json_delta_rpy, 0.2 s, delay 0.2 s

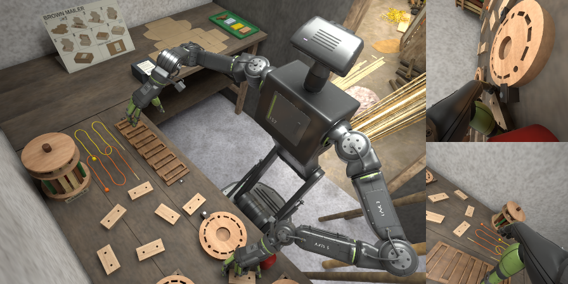R 468 -325 268, 0 0 -100, 100 0 0, 96, tips 15 -12 123, 21 106 124, 4 106 125, -13 107 122, -28 104 102. L 459 264 19, 36 40 -85, -74 67 0, 96, tips 15 12 123, 23 -106 124, 6 -106 125, -10 -40 66, -21 -39 60. Base. Camera 747 331 1001, -44 -46 -77, -80 60 9

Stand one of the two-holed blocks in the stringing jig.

{"left": {"grip": 0.95, "thumb": {"thumb_x": 0.1, "thumb_y": -3.5, "thumb_z": 0.7}, "index": {"index_x": 0.0, "index_y": 4.0, "index_z": 0.5}, "middle": {"middle_x": 0.0, "middle_y": 2.5, "middle_z": 0.0}}}
